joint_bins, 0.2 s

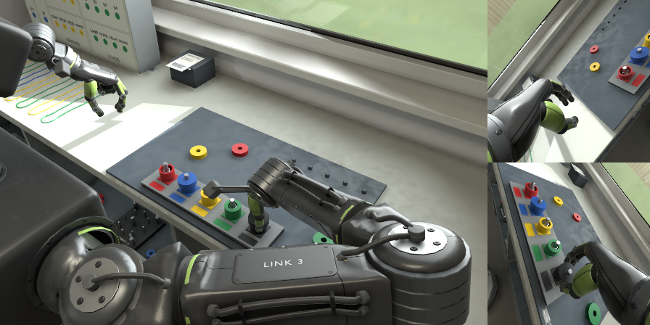R joints 110 57 -124 129 63 -39 43, 405 -145 63, -1 0 -100, 76 66 -1, 38, tips 15 21 124, 24 73 125, 6 74 125, -10 43 56, -22 42 50. L joints 77 86 -66 125 84 -65 21, 408 320 159, -1 0 -100, -94 34 1, 31, tips 15 -24 124, 24 -70 125, 6 -70 125, -10 -40 66, -21 -39 60. Torso joints 398. Base. Camera -62 -485 709, 59 48 -65, 61 -79 -2

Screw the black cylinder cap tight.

98 121 163 143 88 64 216 62 128 128 128 128 128 128 128 128 128 128 128 128 128 128 128 128 128 128 128 129 128 128 81 128 128 128 128 128 128 128 128 128 128 128 128 128 128 128 127 128 128 128
